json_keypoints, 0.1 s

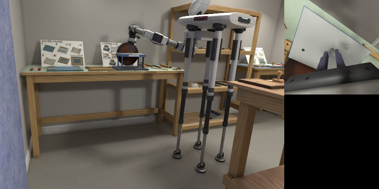R 691 366 1021, 0 -1 -100, -49 87 0, 23. Base. Camera -1107 1634 1111, 76 -60 -25, -61 -79 5
{"arm": {"points": [691.0, 366.9, 1141.4, 701.6, 347.8, 1021.5, 680.7, 384.8, 1021.3]}, "base": [0.0, 0.0, 0.000]}

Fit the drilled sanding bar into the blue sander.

{"arm": {"points": [698.7, 339.8, 1169.5, 712.5, 312.1, 1049.7, 685.1, 366.1, 1049.3]}}
